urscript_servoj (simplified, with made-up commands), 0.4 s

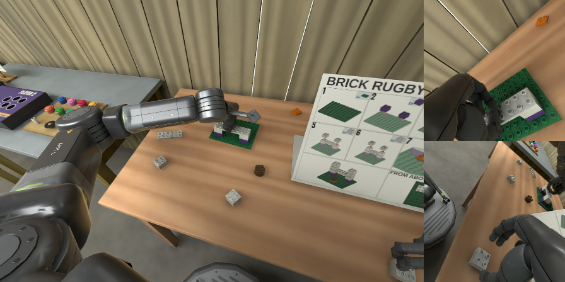R joints 87 84 -85 122 117 -63 -61, 341 -272 62, 0 0 -100, 0 100 0, 49, tips 15 15 124, 24 79 125, 6 79 125, -10 40 66, -21 39 59. L joints 76 51 -73 112 38 -77 68, 557 215 49, 9 1 -100, -99 -12 -9, 0, tips 17 -41 105, 20 -51 106, 6 -44 66, -9 -40 59, -21 -40 53. Torso joints 185. Base. Camera 143 38 504, 55 35 -76, 46 -88 -8
right: servoj([1.5223, 1.4674, -1.4859, 2.1369, 2.0384, -1.1066, -1.0566])
right: rq_move(125)
right: set_thumb([0.015, 0.015, 0.124])
right: set_index([0.024, 0.079, 0.125])
right: set_middle([0.006, 0.079, 0.125])
right: set_ring([-0.010, 0.040, 0.066])
right: set_little([-0.021, 0.039, 0.059])
left: servoj([1.3290, 0.8863, -1.2715, 1.9590, 0.6557, -1.3483, 1.1931])
left: rq_move(255)
left: set_thumb([0.017, -0.041, 0.105])
left: set_index([0.020, -0.051, 0.106])
left: set_middle([0.006, -0.044, 0.066])
left: set_ring([-0.009, -0.040, 0.059])
left: set_little([-0.021, -0.040, 0.053])
set_torso([0.185])
set_base([0.000, 0.000, 0.0000])

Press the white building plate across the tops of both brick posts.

right: servoj([1.5243, 1.4692, -1.4842, 2.1386, 2.0395, -1.1083, -1.0556])
right: set_thumb([0.015, 0.014, 0.124])
right: set_index([0.024, 0.078, 0.125])
left: servoj([1.3836, 0.8724, -1.2369, 1.9313, 0.7901, -1.4152, 1.1308])
left: set_thumb([0.021, -0.061, 0.091])
left: set_index([0.024, -0.031, 0.092])
left: set_middle([0.006, -0.045, 0.063])
left: set_ring([-0.010, -0.041, 0.056])
left: set_little([-0.021, -0.041, 0.051])
set_base([0.000, 0.000, 0.0002])
